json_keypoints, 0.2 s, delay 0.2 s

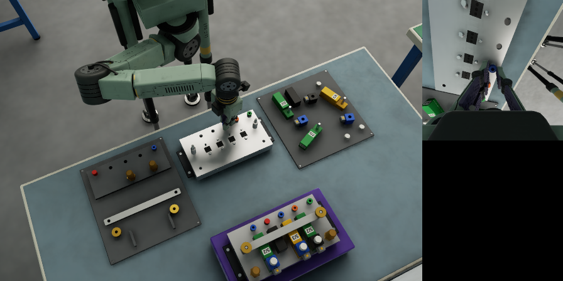R 536 28 61, 0 0 -100, -96 -29 0, 14. Base. Camera 1079 -246 1149, -41 17 -90, 41 91 -2
{"arm": {"points": [536.3, 27.4, 180.9, 552.6, 32.6, 60.9, 520.2, 22.6, 60.8]}, "base": [0.0, 0.0, 0.000]}

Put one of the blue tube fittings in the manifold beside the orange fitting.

{"arm": {"points": [535.5, 28.1, 183.9, 559.1, 35.5, 63.9, 512.2, 21.0, 63.8]}, "base": [-0.1, 0.0, 0.000]}
